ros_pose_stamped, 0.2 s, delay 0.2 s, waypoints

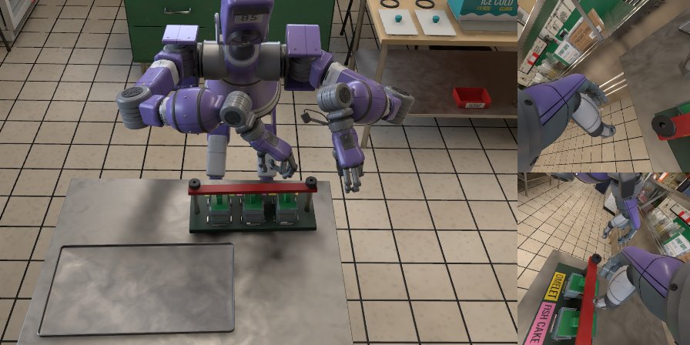R 491 96 1003, 0 0 -100, 26 97 0, 43, tips 15 18 124, 24 76 126, 7 75 125, -10 40 66. L 522 282 1001, 2 15 -99, -96 -26 -6, 50, tips 15 -14 124, 24 -79 126, 6 -81 125, -10 -40 66. Base. Camera 1535 15 2019, -71 2 -70, 1 100 3
right_pose: {position: {x: 0.4912, y: 0.0956, z: 1.0028}, orientation: {x: 0.130, y: 0.991, z: 0.000, w: 0.001}}
right_gripper: {position: 0.0427}
right_thumb: {thumb_x: 0.0151, thumb_y: 0.0178, thumb_z: 0.1244}
right_index: {index_x: 0.0238, index_y: 0.0757, index_z: 0.1256}
right_middle: {middle_x: 0.0067, middle_y: 0.0753, middle_z: 0.1253}
right_ring: {ring_x: -0.0099, ring_y: 0.0403, ring_z: 0.0657}
left_pose: {position: {x: 0.5224, y: 0.2821, z: 1.0007}, orientation: {x: -0.792, y: 0.605, z: 0.036, w: 0.067}}
left_gripper: {position: 0.0504}
left_thumb: {thumb_x: 0.0154, thumb_y: -0.0142, thumb_z: 0.1244}
left_index: {index_x: 0.0235, index_y: -0.0787, index_z: 0.1256}
left_middle: {middle_x: 0.0061, middle_y: -0.0806, middle_z: 0.1253}
left_ring: {ring_x: -0.0099, ring_y: -0.0401, ring_z: 0.0661}
base: {forward: 0.0000, left: 0.0000, turn_left: 0.000}

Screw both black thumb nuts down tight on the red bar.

right_pose: {position: {x: 0.4930, y: 0.0385, z: 1.0044}, orientation: {x: -0.119, y: 0.993, z: 0.002, w: 0.001}}
right_gripper: {position: 0.0426}
right_thumb: {thumb_x: 0.0153, thumb_y: 0.0178, thumb_z: 0.1244}
right_index: {index_x: 0.0238, index_y: 0.0765, index_z: 0.1255}
right_middle: {middle_x: 0.0067, middle_y: 0.0749, middle_z: 0.1255}
right_ring: {ring_x: -0.0099, ring_y: 0.0404, ring_z: 0.0658}
left_pose: {position: {x: 0.5034, y: 0.2362, z: 1.0056}, orientation: {x: -0.922, y: 0.386, z: 0.017, w: 0.031}}
left_gripper: {position: 0.0427}
left_thumb: {thumb_x: 0.0154, thumb_y: -0.0172, thumb_z: 0.1244}
left_index: {index_x: 0.0235, index_y: -0.0734, index_z: 0.1256}
left_middle: {middle_x: 0.0061, middle_y: -0.0763, middle_z: 0.1252}
left_ring: {ring_x: -0.0099, ring_y: -0.0401, ring_z: 0.0662}
base: {forward: 0.0005, left: -0.0002, turn_left: 0.000}
